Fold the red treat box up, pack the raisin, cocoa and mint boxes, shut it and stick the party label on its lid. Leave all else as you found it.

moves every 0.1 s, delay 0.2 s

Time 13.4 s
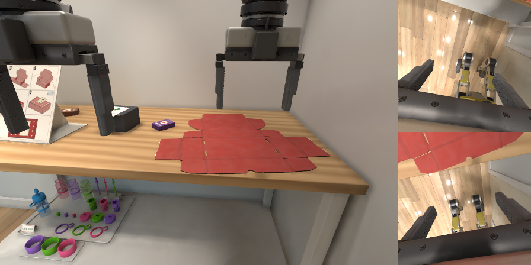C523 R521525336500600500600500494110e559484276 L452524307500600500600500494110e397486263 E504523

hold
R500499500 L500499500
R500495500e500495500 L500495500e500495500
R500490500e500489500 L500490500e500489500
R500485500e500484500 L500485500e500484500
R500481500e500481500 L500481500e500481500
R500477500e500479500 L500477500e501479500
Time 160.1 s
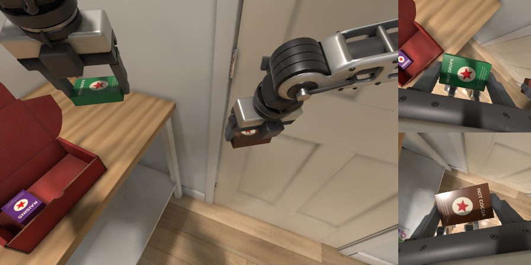C548 R525584325493595532598500520088e596511295 L452551320495596529598500518079e390518280 E495548

B507501583
B507501583
R500500500 B507500582
B506500581
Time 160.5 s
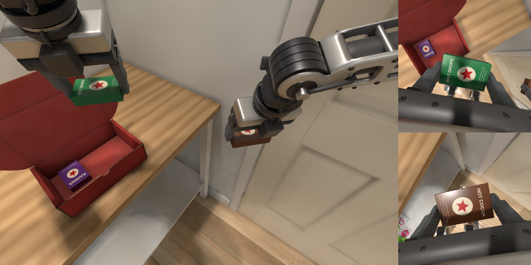C548 R525584325493595532598500520088e596511295 L452551320494596529598500519079e390518280 E495548

B506501579
B506501577
B506500573
B506500569
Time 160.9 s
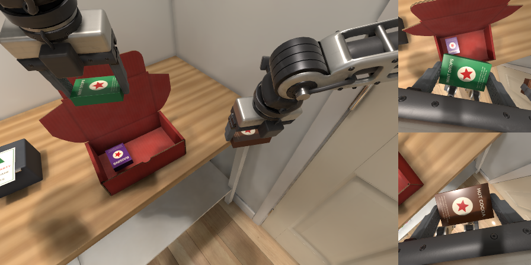C548 R525584325493595532598500520088e596511295 L452551320494596529598500519079e390518280 E495548

B506500565
B505500560
L500500500 B504500554
B504501549
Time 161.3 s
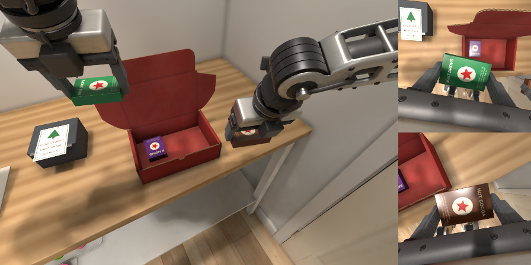C548 R525584325494595532598500520088e594511297 L452551320494596529598500519079e389518278 E495548

B504501543
R501500500 B503500536
L501500500 B502500529
B502500522
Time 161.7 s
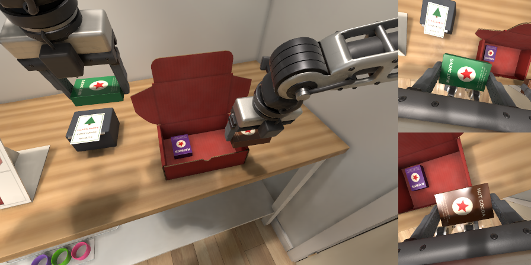C548 R525584325494595532598500520088e596511295 L452551320494596529598500519079e390518280 E495548

L501500500500501500500 B501500514
B501500507
hold
L500499500
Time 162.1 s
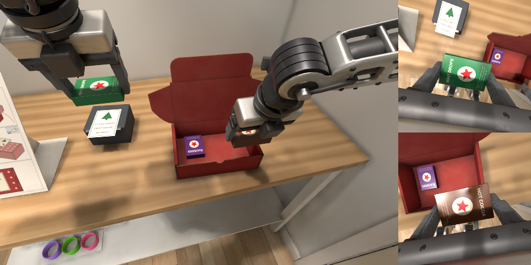C548 R525584325494595532598500520088e596511295 L453551320495596529598500518079e390518280 E495548

hold
hold
R499501501 L501501500
R495508505500501500500 L503509499
R490517509500502500500 L506519498499501500500
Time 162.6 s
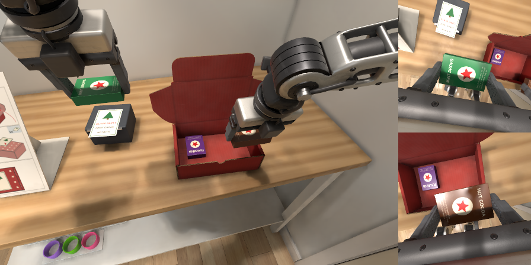C548 R525584325493595532598500520088e596511295 L453551320495596529598500518079e390518280 E495548

R485526513500503500500 L509528498498501500500
R483533514500503500500 L512533498498501499500
R488538511500503500500 L513535498498501499500
R494541506 L512535498498501500500
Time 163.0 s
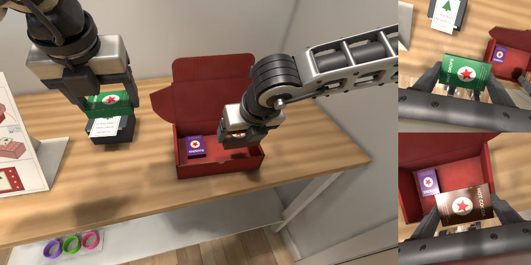C548 R519595330495595532599500516088e588516302 L456562319495596527599500517079e392523283 E495548

R498542502 L513536497498501500500
R499540500 L512535497498501499500
R499529500e493515504 L510528497498501499500
R500517500500500500508e495507503 L507519498
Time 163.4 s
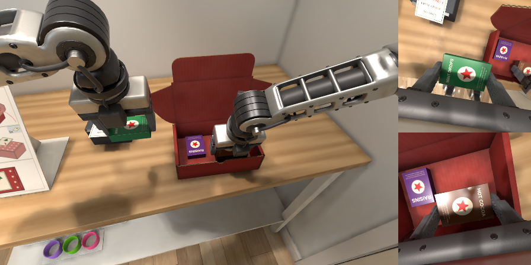C548 R517611331496595532599500515088e584524305 L461576318496597524599500516079e394529285 E495548

R500507500 L503510499
L501503500
hold
hold
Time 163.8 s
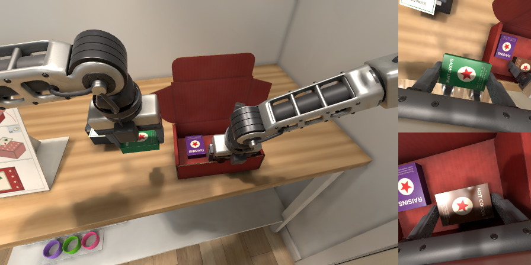C548 R517617331495595532599500515096e581529306 L464583317497597523599500515079e396533286 E495548

hold
R501486500
R501471500
R501457501500500501500
R504450502499500501497 L502500501
R510448504497501502500 L511502507
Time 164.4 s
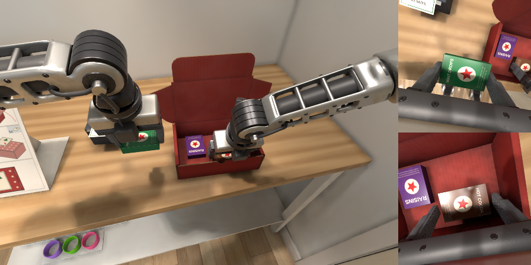C548 R517611331495595532599500515096e583525305 L464583317497597523599500515079e396533286 E495548

R516450506495501503497 L523506514
R523454509493502505500 L536509520
R527456511491502506497 L543510524
R528457511491502506500e521489479 L545511526
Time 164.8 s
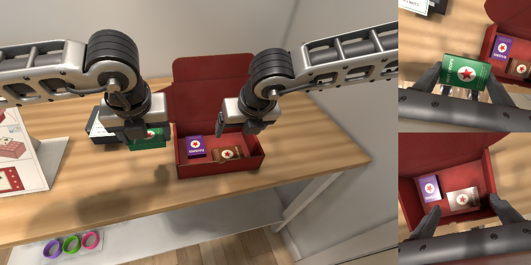C548 R523587334492596527599505514091e595513297 L471584322497597522599500515079e405534292 E495548

R529458511491502506497 L545511526
R532462513489502507500 L546511527
R537467515488502508497 L546511527
R541475516487503508500 L546511527500501500500
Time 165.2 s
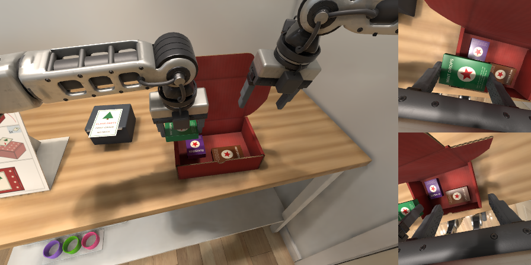C548 R535568339483598514598516509085e604510288 L490589333497597522599500515079e426537300 E495548

R542481516487503508497 L544510525
R535487514489502507500 L536508521
R525491510492501505497 L526506515
R512495505496501503500 L513503508
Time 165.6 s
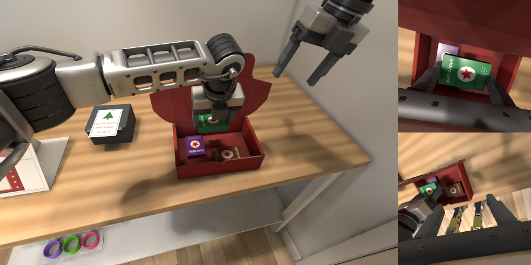C548 R553558346471596496596529501079e606512286 L509594344496598522599500515079e448538301 E495548

R504498502499501501497
R500500500
R500500500500500499497
hold
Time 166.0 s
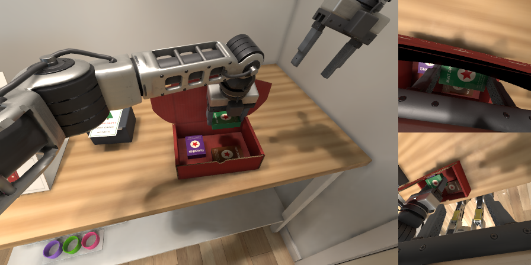C548 R558556348467594491594533498073e605513287 L514595347497597522599500515079e453538300 E495548

hold
L501510500
L501520500
L501528500
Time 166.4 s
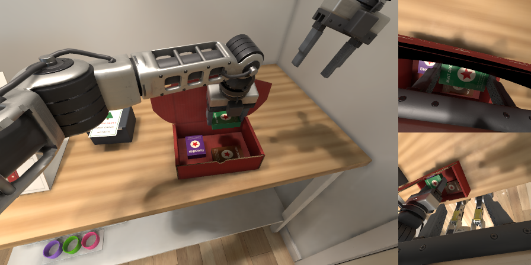C548 R558556348467594491595533498070e605512287 L514596347497597522599500515079e453539300 E495548

L500532500
L500534499
L499532500
L500524500
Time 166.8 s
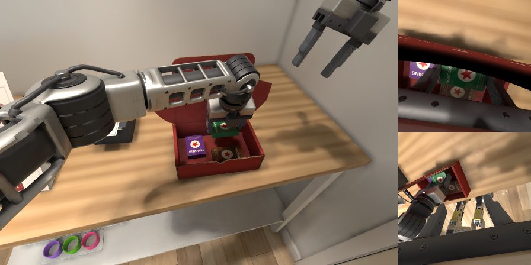C548 R558556348468594491595532498070e605512287 L514607347497597522599500515079e454544299 E495548

L500515500500500500509
L500507500
hold
hold
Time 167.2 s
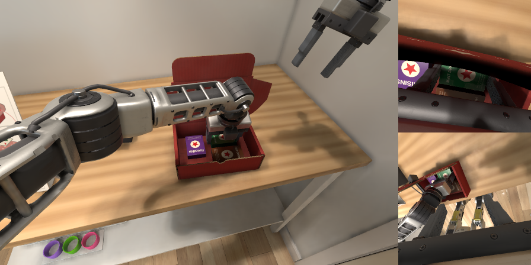C548 R558556348468594491595532498070e605512287 L514618347496597522599500515088e457549297 E495548

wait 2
R491503509e491496508 L500486500
R481507518 L500471498
R473510527 L501461490
R471514532 L502458480
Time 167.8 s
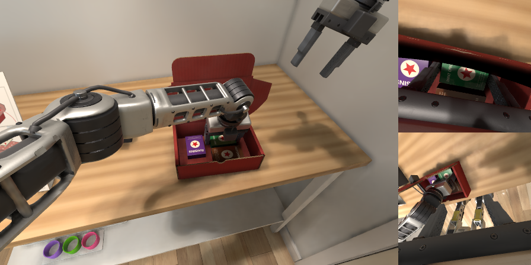C548 R556556349467594491595533498070e604512289 L514616347496597522599500515088e456548298 E495548

R474523530 L499460470499499499500
R479531523 L493465464498499498497
R485531511 L479469470497499496500e462493503
R490525503 L465472478496498493497
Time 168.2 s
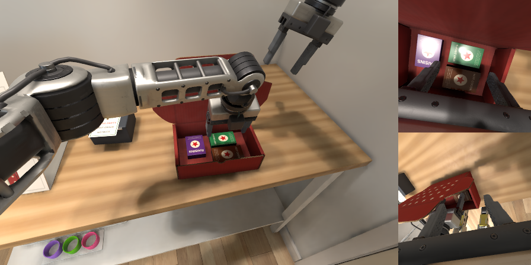C548 R545563361467594491595532498070e591514300 L515598339497598522599499515088e449539301 E495548

R495514500 L457474484495497492500
R498504499 L456475487494497492497
L456475490494498492500
L457474496494498491497
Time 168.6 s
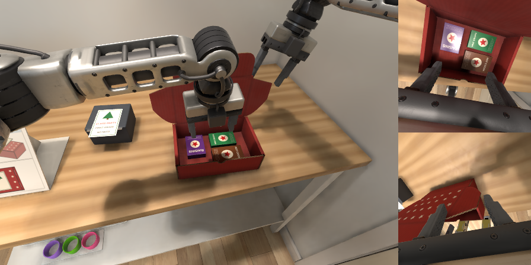C548 R540573364468594491595532498070e587518303 L499584328507598517598490519079e423536299 E495548

L459473509494497491500
L462474521494497492497
L464474528494498492500
L466474531494498492497
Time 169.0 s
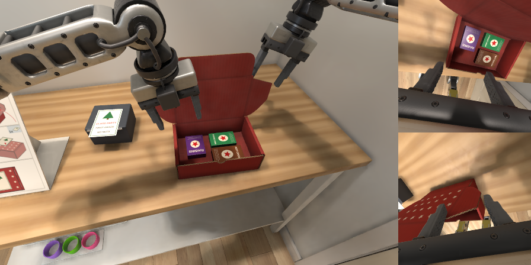C548 R540573364467594491595532498070e587518303 L481572329520598510595479524073e406534293 E495548

L468477534495497492500
L473484535496498493500
L488504534498499496500
L504524530
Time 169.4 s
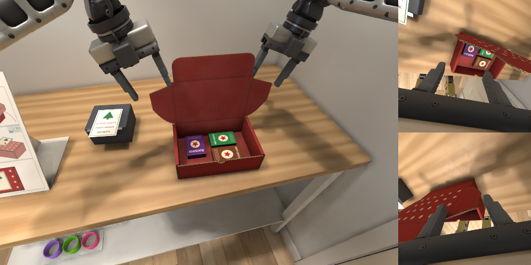C548 R540573364467594491595532498070e587518303 L468563341530595503591470528070e402532291 E495548

L511532519
L511527508500499501497
L506516501
hold
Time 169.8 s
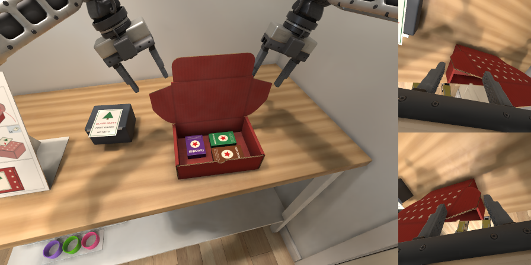C548 R540573364467594491595532498070e587518303 L467569353534594501590467530070e408534294 E495548

hold
hold
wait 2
R497500498 L504501498
R493500495 L508501497
